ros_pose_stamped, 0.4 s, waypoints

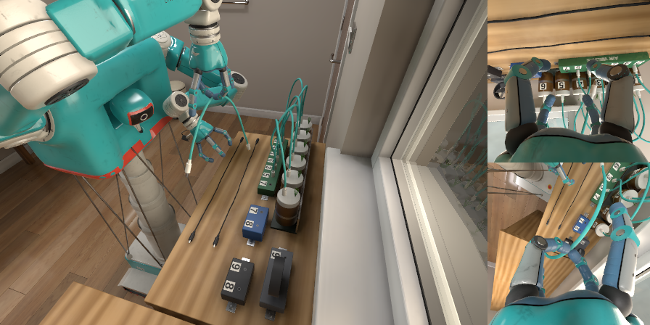R 396 -49 413, -1 3 -100, 96 -27 -2, 1, tips 0 -6 113, 75 0 122, 0 8 113, -75 0 122. L 336 78 141, 63 0 -78, -50 77 -40, 72, tips 0 43 123, 43 0 123, 0 -43 123, -43 0 123. Base. Camera 628 -539 672, -24 72 -66, 96 29 -4
right_pose: {position: {x: 0.3962, y: -0.0490, z: 0.4128}, orientation: {x: -0.796, y: -0.605, z: -0.007, w: 0.016}}
right_gripper: {position: 0.0007}
right_thumb: {thumb_x: 0.0000, thumb_y: -0.0063, thumb_z: 0.1131}
right_index: {index_x: 0.0753, index_y: 0.0000, index_z: 0.1218}
right_middle: {middle_x: 0.0000, middle_y: 0.0078, middle_z: 0.1133}
right_ring: {ring_x: -0.0752, ring_y: 0.0000, ring_z: 0.1217}
left_pose: {position: {x: 0.3359, y: 0.0783, z: 0.1406}, orientation: {x: -0.322, y: 0.886, z: -0.114, w: 0.313}}
left_gripper: {position: 0.0718}
left_thumb: {thumb_x: 0.0000, thumb_y: 0.0426, thumb_z: 0.1234}
left_index: {index_x: 0.0429, index_y: 0.0000, index_z: 0.1230}
left_middle: {middle_x: 0.0000, middle_y: -0.0426, middle_z: 0.1232}
left_ring: {ring_x: -0.0427, ring_y: 0.0000, ring_z: 0.1232}
base: {forward: 0.0000, left: 0.0000, turn_left: 0.000}

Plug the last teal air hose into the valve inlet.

right_pose: {position: {x: 0.3983, y: -0.0421, z: 0.4208}, orientation: {x: -0.798, y: -0.603, z: -0.008, w: 0.015}}
right_gripper: {position: 0.0000}
right_thumb: {thumb_x: 0.0000, thumb_y: 0.0034, thumb_z: 0.1055}
right_index: {index_x: 0.0750, index_y: 0.0000, index_z: 0.1219}
right_middle: {middle_x: 0.0000, middle_y: -0.0069, middle_z: 0.1022}
right_ring: {ring_x: -0.0753, ring_y: 0.0000, ring_z: 0.1217}
left_pose: {position: {x: 0.3355, y: 0.0656, z: 0.1406}, orientation: {x: -0.322, y: 0.887, z: -0.113, w: 0.312}}
left_gripper: {position: 0.0714}
left_thumb: {thumb_x: 0.0000, thumb_y: 0.0424, thumb_z: 0.1233}
left_index: {index_x: 0.0430, index_y: 0.0000, index_z: 0.1229}
left_middle: {middle_x: 0.0000, middle_y: -0.0426, middle_z: 0.1231}
left_ring: {ring_x: -0.0430, ring_y: 0.0000, ring_z: 0.1232}
base: {forward: 0.0001, left: 0.0000, turn_left: 0.000}
